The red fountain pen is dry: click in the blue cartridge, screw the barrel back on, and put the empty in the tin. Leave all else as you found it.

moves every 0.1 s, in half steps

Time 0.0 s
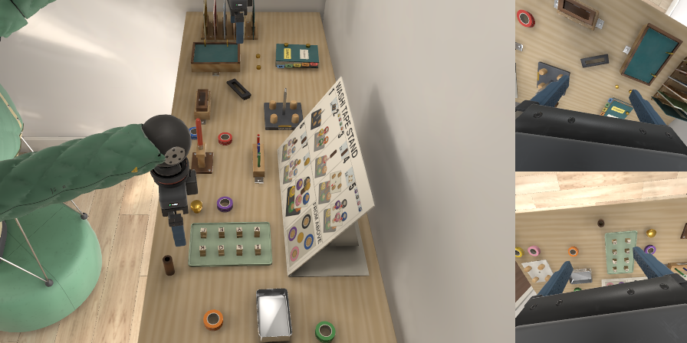C547 R463690389500600500483500599110e347632336 L488690568500600500483500599110e387651644

R497496501 L497498501500500500460
L496496494500502500460
L493496484500506500460
L487496467500514500460
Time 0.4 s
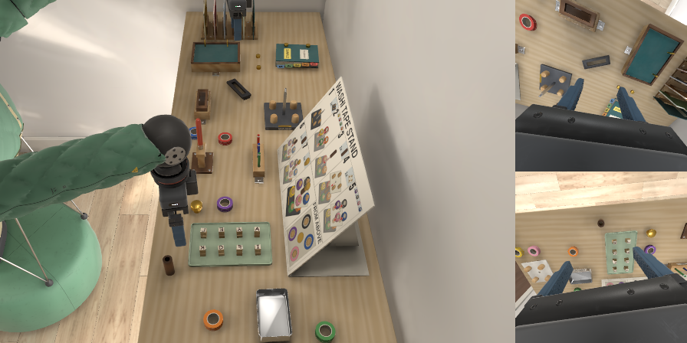C547 R463690389500600500483500599110e347632336 L488690566500600500486500599051e388651643

L483496446500522500472
L478496425500528500500
L474496412500534500500
L472496403498538499500e534500447
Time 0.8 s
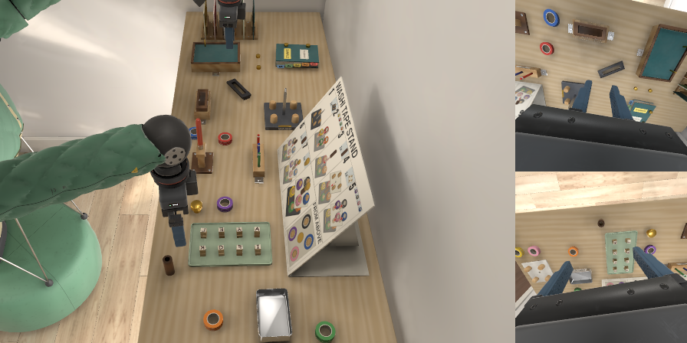C547 R463690389500600500483500599110e347632336 L483690549500600500509500600034e392651637

L472496403498538499500
L472494403500538500500
L472496403500538500500
L472494401500538500500
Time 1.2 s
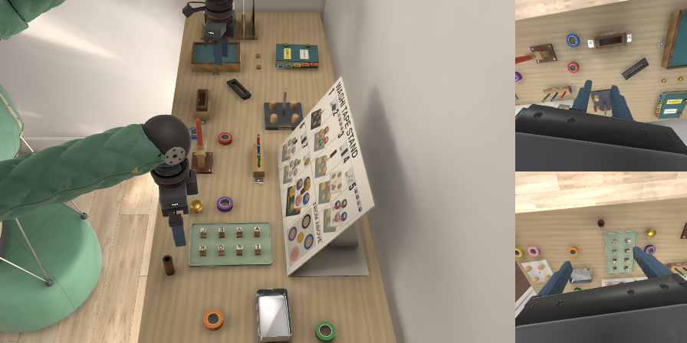C547 R463690389500600500483500599110e347632336 L478690530500600500534500594034e398650626

L472496403500536500500e532502431
L470494402498538499500e531500428
L471492405498538499500e531506428
L472494401500538500500e532508420
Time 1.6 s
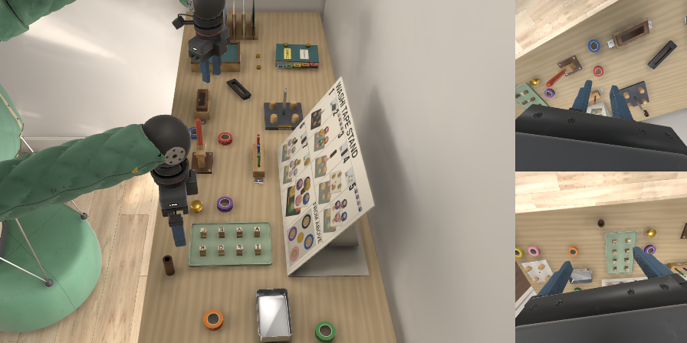C547 R463690389500600500483500599110e347632336 L472689506500600500561500579034e403649613

L474496404500536500500e530508419
L473496405498536499500e528508419
L474494414498534499500e523510425
L477496427500530500500e519510430
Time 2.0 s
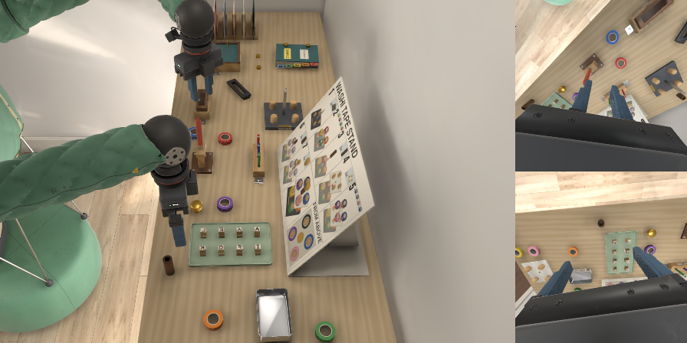C547 R463690389500600500483500599110e347632336 L468689488500600500578500562034e408649599

L484496448500520500500
L488496470500512500500
L491496484498508499500
R497496503 L494496493
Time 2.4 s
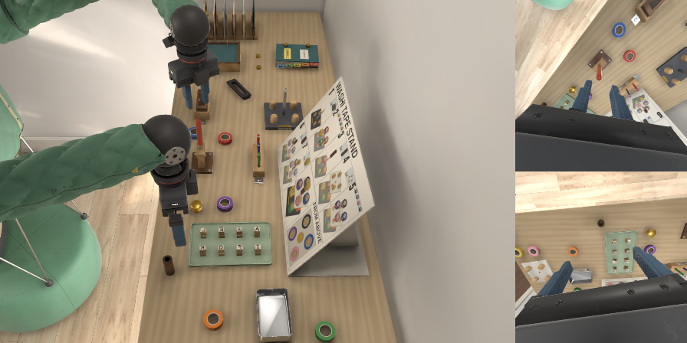C547 R463690389500600500483500599110e347632336 L465689479500600500585500553034e409649592

L496496499
L498496499500500500500
hold
L497498501
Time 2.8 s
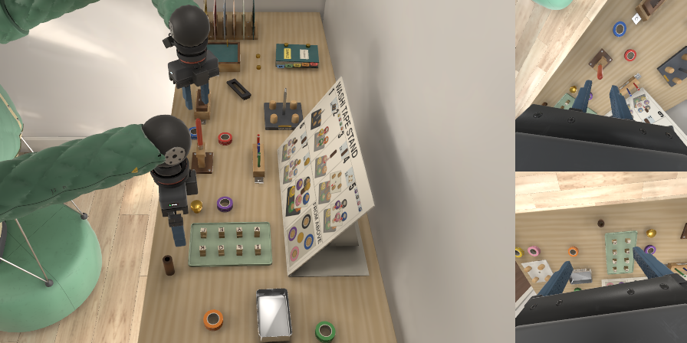C547 R463690389500600500483500599110e347632336 L465689478500600500585500553034e409649591

hold
hold
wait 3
L495494502
L494492504
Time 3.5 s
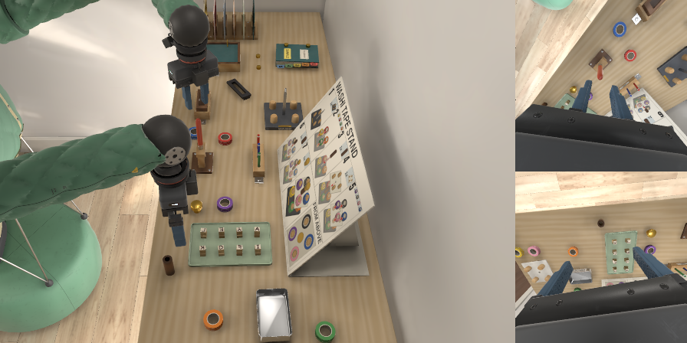C547 R463690389500600500483500599110e347632336 L465688479500600500585500553034e409649592

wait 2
L497498501
hold
L497506501
L497516501
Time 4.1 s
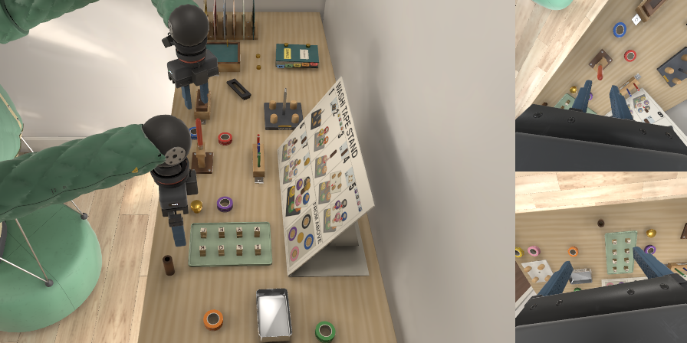C547 R463690389500600500483500599110e347632336 L465689479500600500585500553034e409649592

L498536499
L499554497
L498566499
L496566500
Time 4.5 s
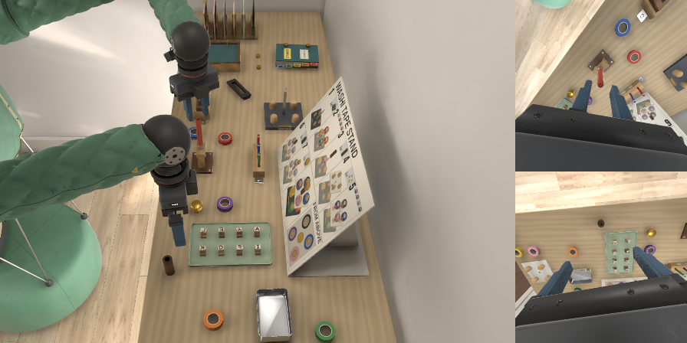C547 R463690389500600500483500599110e347632336 L465700478500600500585500553034e411655593

L496558500e511534494
L497538501e508522490
L497522501
L497512503
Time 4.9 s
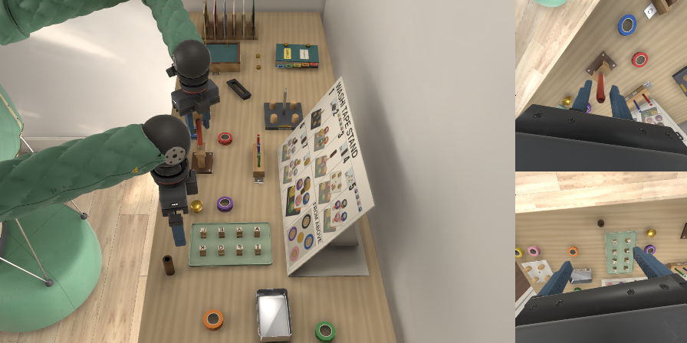C547 R463690389500600500483500599110e347632336 L465710478500600500585500553034e412659593

L497504503
L497500501
L497498501
hold
hold
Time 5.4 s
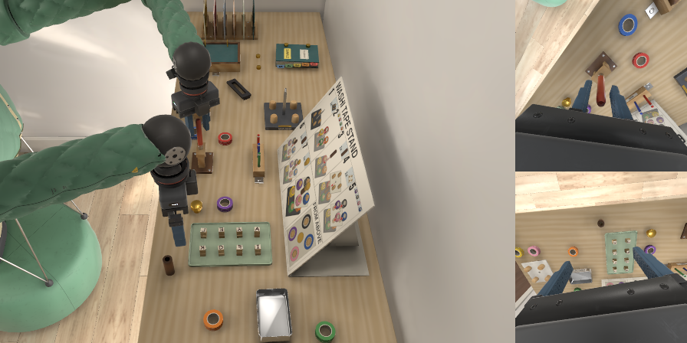C547 R463690389500600500483500599110e347632336 L465711478500600500585500553034e412660594

L500498500500500500466
hold
L498498499
hold
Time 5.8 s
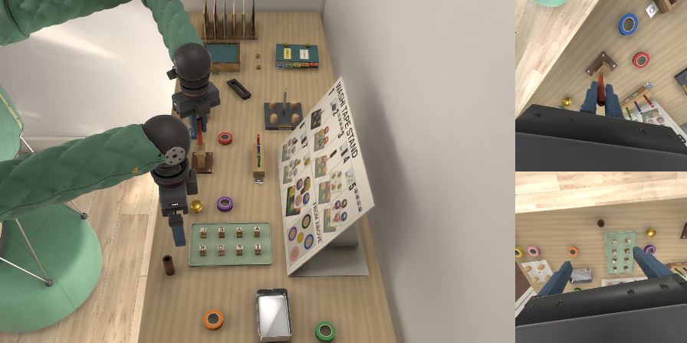C547 R463690389500600500483500599110e347632336 L465711478500600500585500553014e412660593

hold
L497496501500494500500
L497496501500466500500
L497496501498436499500
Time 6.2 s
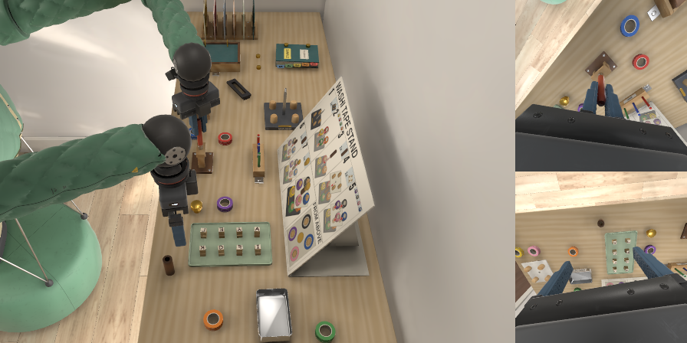C547 R463690389500600500483500599110e347632336 L465711478500600501579500561013e412659593

L497496501498410499500
L497496501500394500500e498480484
L497496501500388500500
L497496501500386500500
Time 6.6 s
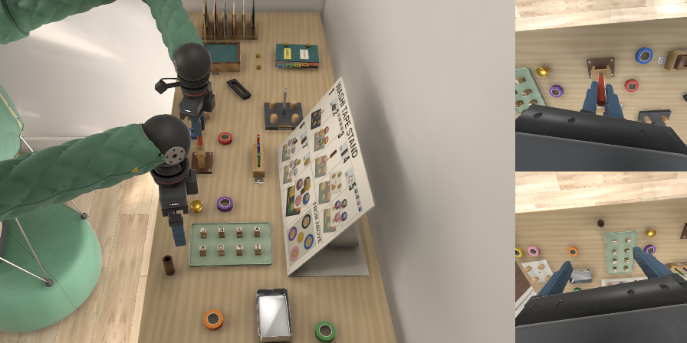C547 R463690389500600500483500599110e347631336 L465711478500600500517500599013e411654593

L497496501500388500500e496478483
L497496501500388500500
L497496501500388500500
L497496501500388500500e495476481
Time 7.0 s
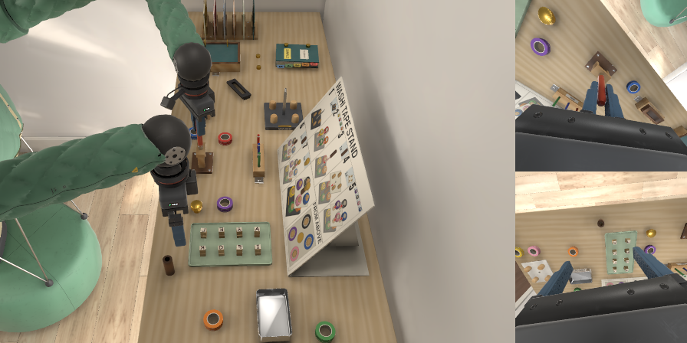C547 R463690389500600500483500599110e347631336 L465711478500600500447500585013e409648592

L497496501500386500500
L497496501501386498500
L497496501501388498500e491470475
L497496501500390500500
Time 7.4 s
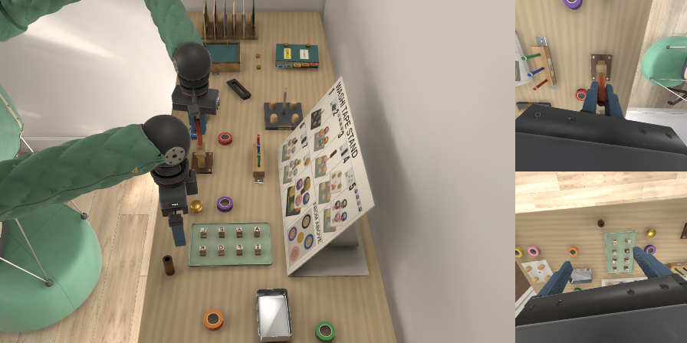C547 R463690389500600500483500599110e347632336 L465711478500600500400500507013e406640590

L497496501500388500500
L497496501500388500500e488466470
L497496503500388500500
L497496501502388501500
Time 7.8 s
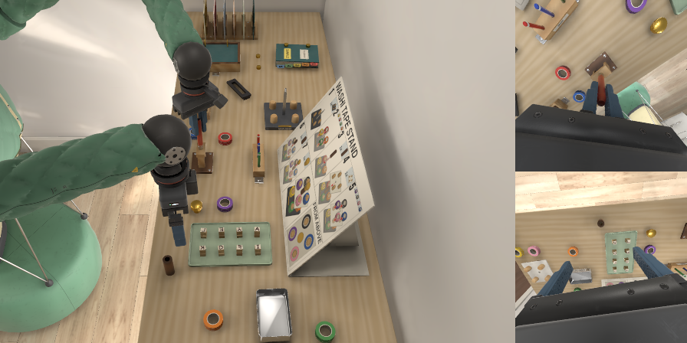C547 R463690389500600500483500599110e347632336 L465711478500600499428500430013e402630586

L497496501502388501500
L497496501500386500500e484464459
L497496503500388500500
L497496501502390501500
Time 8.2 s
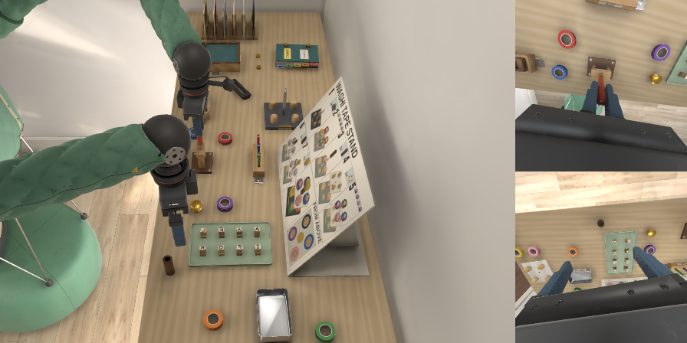C547 R463690390500600500483500599110e347632336 L465711478500600499493500400013e397621580

L497496501502388501500e483468450
L497496501500388500500
L497496501500388500500e478466446
L497496501500388500500
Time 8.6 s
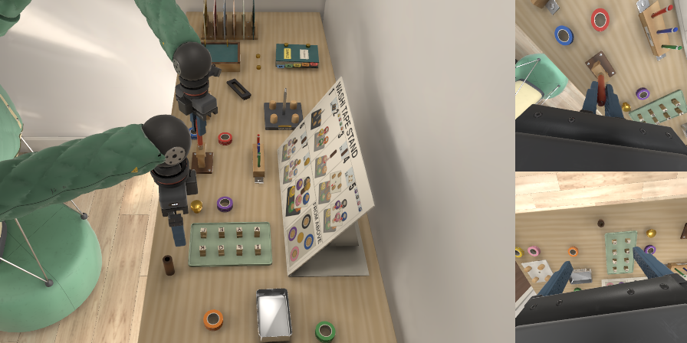C547 R463690389500600500483500599110e347631336 L465711478500600500576500435013e391611572

L497496501500388500500
L497496501500388500500
L497496501500386500500
L497496503502390501500e471476422
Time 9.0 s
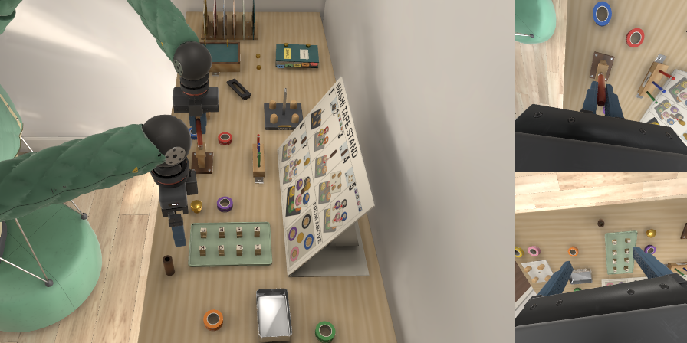C547 R463690389500600500483500599110e347631337 L465711478500600499599500514013e383602561

L497496503502402501500
L497496503502416501500
L497496503502450501500
hold
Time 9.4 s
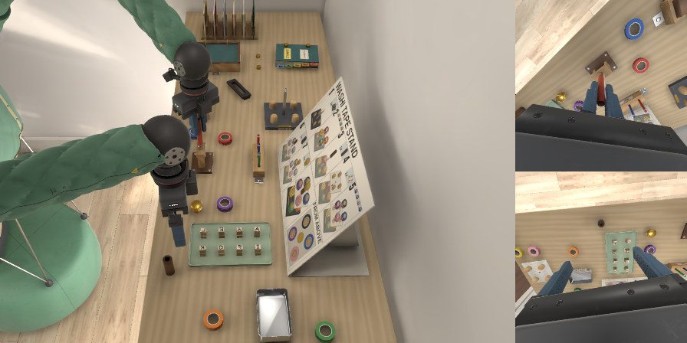C547 R463690389500600500483500599110e347631337 L465711478500600499576500565013e376597550

hold
hold
L497496501502500501513
hold
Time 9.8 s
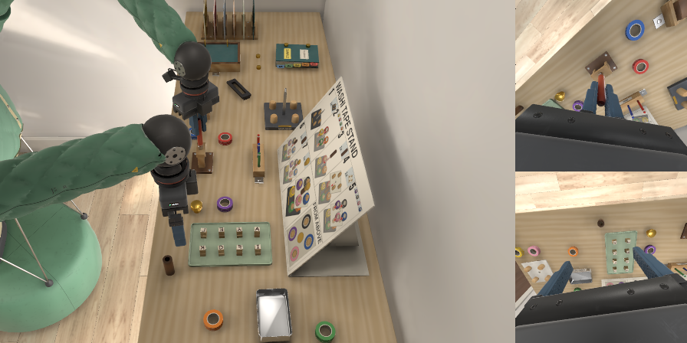C547 R463690389500600500483500599110e347631337 L465711478500600500574500567013e376597549

hold
hold
L497498503500506500500
L497498503500532500500
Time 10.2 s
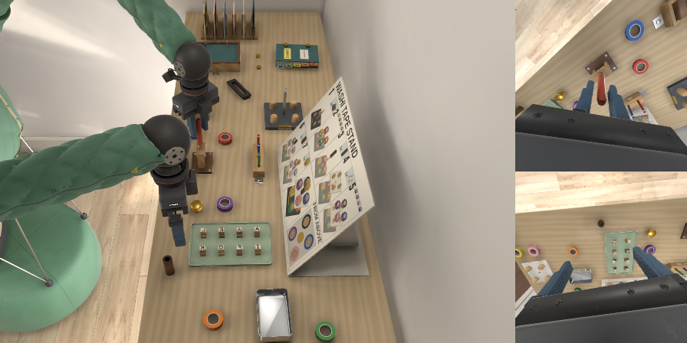C547 R463690389500600500483500599110e347631337 L465711478500600500575500566026e376597549

L497496503500562500500
L499496502500586500500
L499498502500602500500
L499498502498612499500
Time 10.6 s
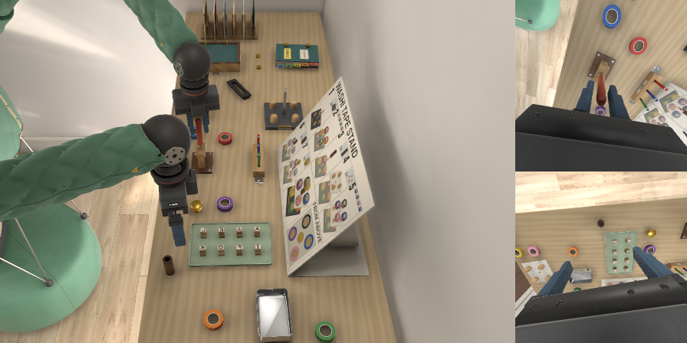C547 R463690389500600500483500599110e347631337 L465711478500600501599500511026e383602560

L497496501500610500500
L496496500500612500500
L496496500500612500500
L497498503500612500500
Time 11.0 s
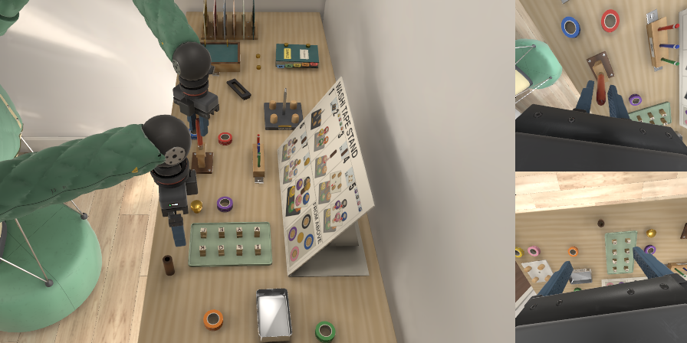C547 R463690389500600500483500599110e347631336 L465711478500600500576500435026e391611572

L497498501500612500500e540560529
L499498502500612500500
L497496501500614500500
L497496503499610502500e535558520
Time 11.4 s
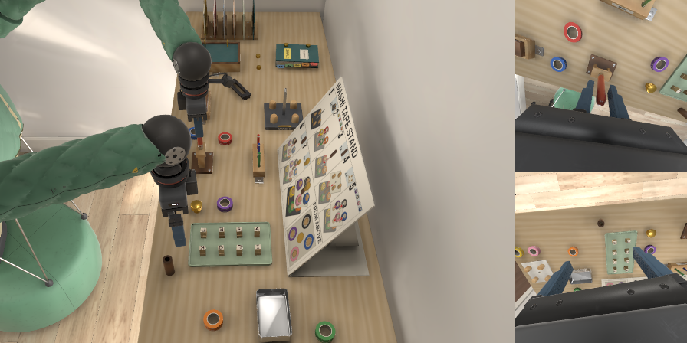C547 R463690389500600500483500599110e347632336 L465711478500600500502500400026e397621581

L497498501499612502500
L497498501498614499500
L497498501498614499500e530558512
L497496501500614500500
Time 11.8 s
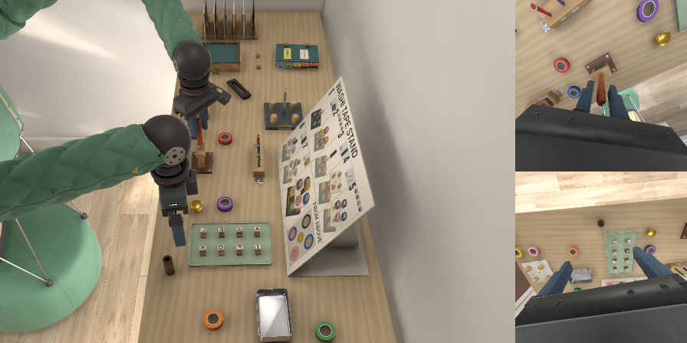C547 R463690389500600500483500599110e347632336 L465711478500600500434500424026e402631586

L497496501500612500500
L497498501500614500500e525554503
L497498501500612500500
L497498501500610500500
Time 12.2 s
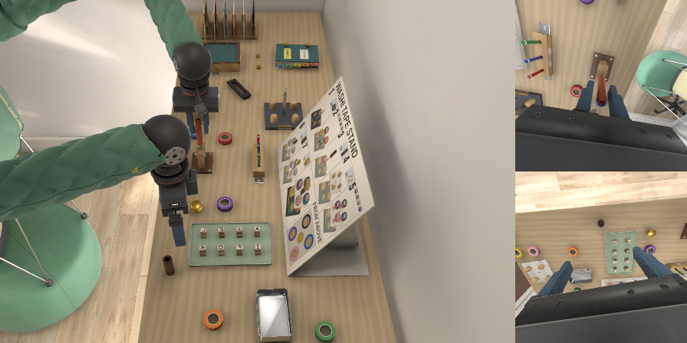C547 R463690389500600500483500599110e347632336 L465711478500600500400500509026e406640590

L497498501500610500500e518546498
L497496501500612500500
L497496501500614500500
L497498503500612500500e517542496
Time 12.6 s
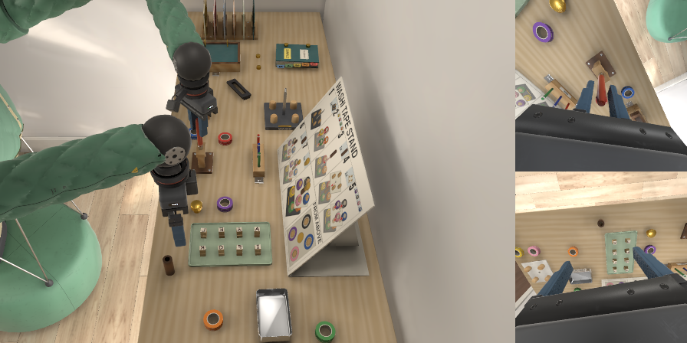C547 R463690389500600500483500599110e347632336 L465711478500600500438500579026e409648592

L497498503500614500500
L497496501500612500500
L497498501500614500500e514540491
L497496501500612500500
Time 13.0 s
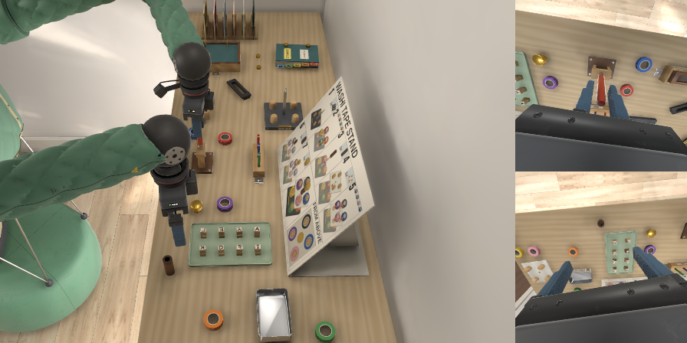C547 R463690389500600500483500599110e347631336 L465711478500600500508500600026e411655593

L497496501500610500500
L497498501500594500500e509528488
L497498501500580500500
L497496501500544500500
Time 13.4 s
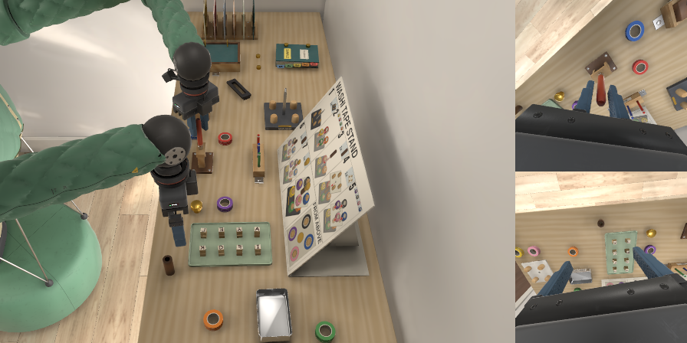C547 R463690389500600500483500599110e347632336 L465711478500600500574500567026e412660593

L497496501500516500500
hold
hold
L497498503500500500473
hold
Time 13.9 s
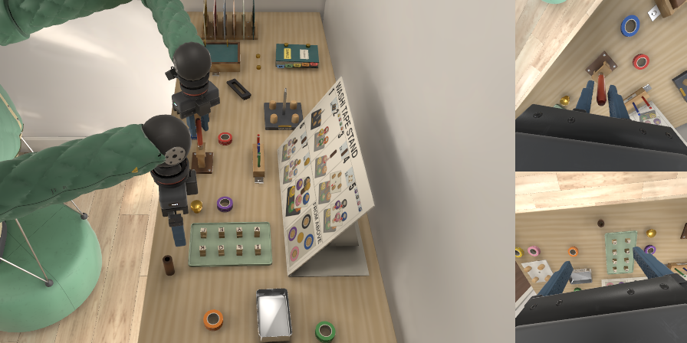C547 R463690389500600500483500599110e347632336 L465711478500600500582500557026e412660593

L499496502
hold
L497496501
hold
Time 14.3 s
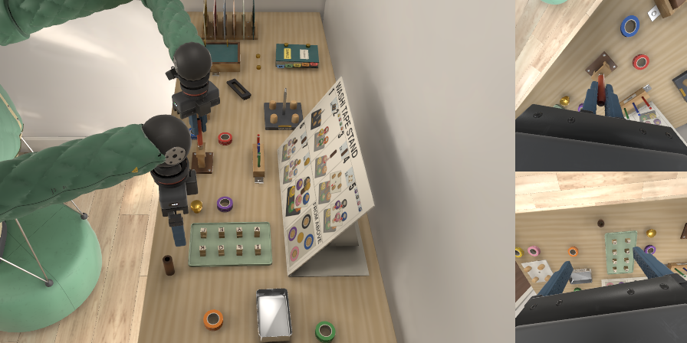C547 R463690389500600500483500599110e347632336 L465711478500600500582500557013e412660593

L497496501500494500500
L497496501500468500500
L497496501500438500500
L497496501501412498500
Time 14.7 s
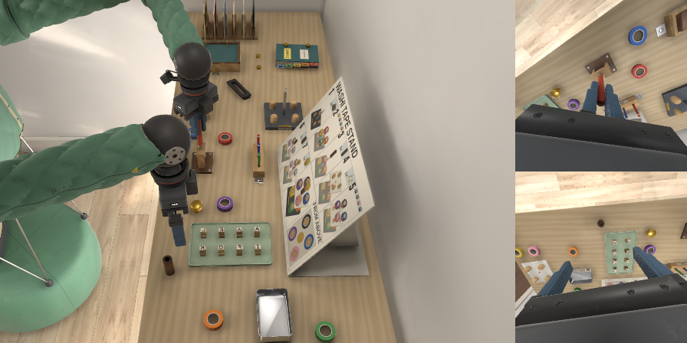C547 R463690389500600500483500599110e347632336 L465711478500600500566500575013e412659593

L497496501501398498500e497480486
L497496501500388500500
L497496501500386500500
L497496501500388500500e496476483
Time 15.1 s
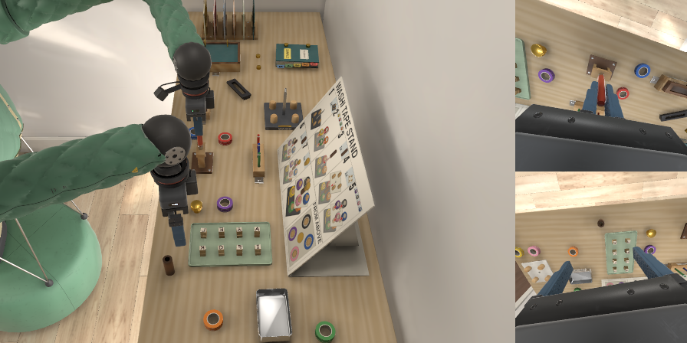C547 R463690389500600500483500599110e347632336 L465711478500600500483500599013e410654593

L497496501500390500500
L497496501500388500500
L497496501500388500500e495476481
L497496501500390500500
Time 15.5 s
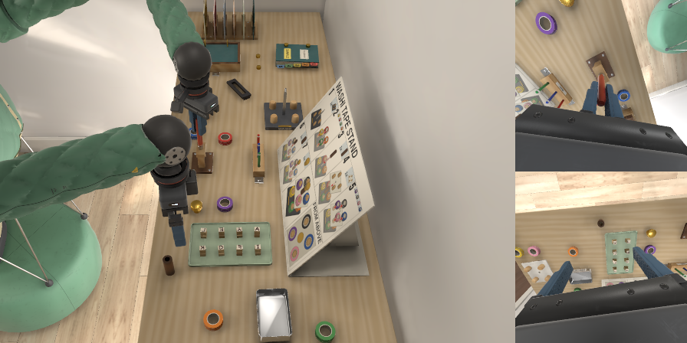C547 R463690389500600500483500599110e347632336 L465711478500600500416500554013e408646591

L497496501500388500500
L497496503500388500500e492472477
L497496503500390500500
L497496501502388501500
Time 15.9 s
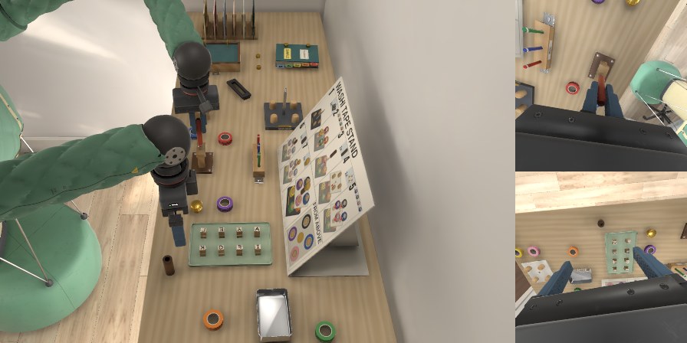C547 R463690389500600500483500599110e347632336 L465711478500600499404500473013e405638589

L497496501502388501500e490468466
L497496503502390501500
L497496503500390500500
L497496503502388501500
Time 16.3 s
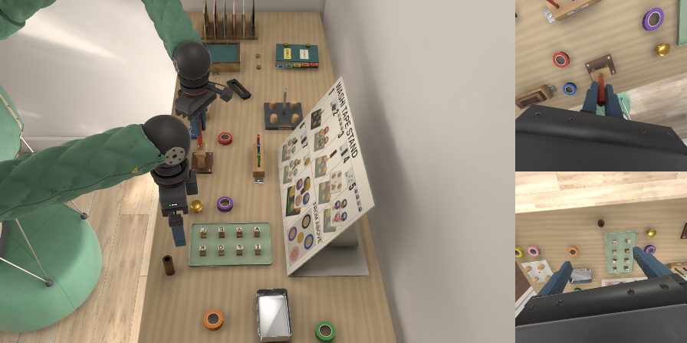C547 R463690389500600500483500599110e347632336 L465711478500600499446499416013e401629586

L497496501502388501500e485464457
L497496501502386501500
L496496500500386500500
L497496501500388500500e482466452
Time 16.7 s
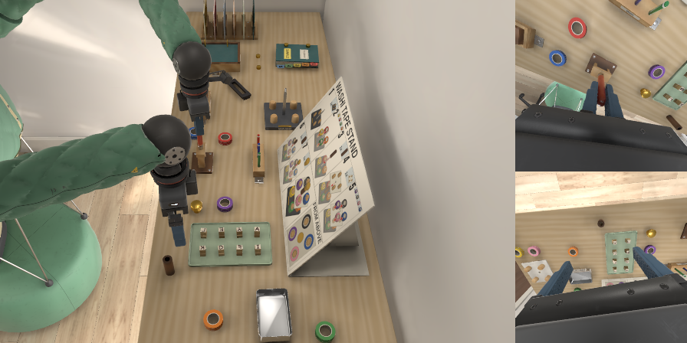C547 R463690389500600500483500599110e347632336 L465711478500600500537500407013e396619579

L497496501500388500500
L497496501500388500500
L497496501500388500500
L497496501500388500500e476470437
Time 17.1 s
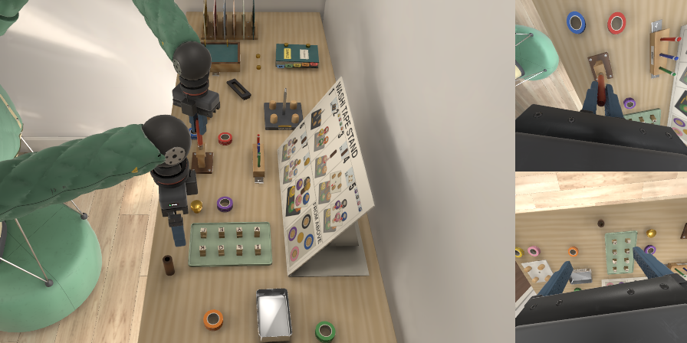C547 R463690389500600500483500599110e347632336 L465711478500600500589500455013e389609570

L497496501500388500500
L497496501500388500500
L497496501502390501500
L497496501502404501500
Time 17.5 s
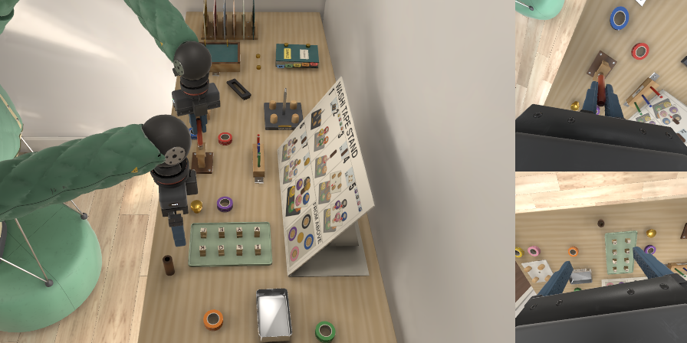C547 R463690389500600500483500599110e347632337 L465711478500600500590500544013e381601558

L497494503502422501500e476486430
L497494503500456500500
hold
L497494503502498501500
